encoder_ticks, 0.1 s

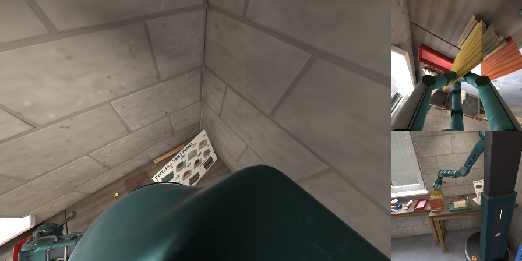R joints -56 30 65 -28 -57 -97, 415 486 219, 3 49 -87, -99 14 4, 0, tips 0 -10 152, 6 3 151, -6 3 151. Torso joints 835. Base. Camera 83 -46 968, 41 -37 -83, -66 -75 0
1410,2384,2784,1732,1405,943,0,0,-10,152,6,3,151,-6,3,151,835,0,0,2048

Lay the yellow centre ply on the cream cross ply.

1431,2332,2935,1773,1322,870,26,0,16,135,-18,-13,131,19,-14,129,835,0,0,2048
